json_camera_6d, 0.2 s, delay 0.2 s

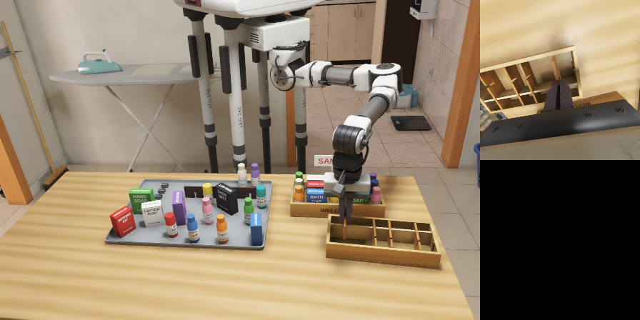R 276 150 1054, 8 89 46, -97 -4 24, 4. Base. Camera 759, -7 -87 -49
{"arm": {"position": [0.276, 0.150, 1.054], "rotation": [-0.230, 0.461, -0.857, -0.970, -0.038, 0.240], "gripper": 0.004}, "base": [0.000, 0.000, 0.000]}

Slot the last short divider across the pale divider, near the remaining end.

{"arm": {"position": [0.277, 0.155, 1.060], "rotation": [-0.235, 0.364, -0.901, -0.971, -0.045, 0.235], "gripper": 0.000}, "base": [0.000, 0.000, 0.000]}
